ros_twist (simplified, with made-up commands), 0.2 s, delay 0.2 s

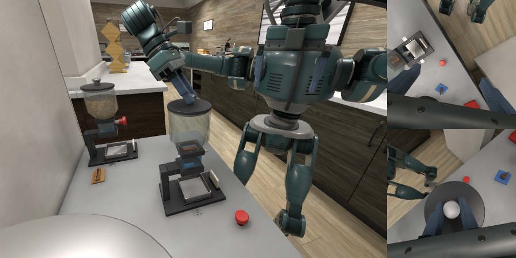R 476 -245 338, -15 55 -82, 96 27 1, 28. L 394 -37 376, 0 0 -100, 0 100 0, 110. Base. Camera 864 -44 461, -80 -40 -44, -44 90 1

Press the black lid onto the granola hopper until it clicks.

right_twist: {linear: {x: -0.001, y: 0.004, z: -0.029}, angular: {x: 0.00, y: 0.00, z: 0.00}}
right_gripper: {position: 0.000}
left_twist: {linear: {x: 0.000, y: 0.000, z: 0.000}, angular: {x: 0.00, y: 0.00, z: 0.00}}
left_gripper: {position: 0.110}
cmd_vel: {linear: {x: 0.000, y: 0.000}, angular: {z: 0.00}}
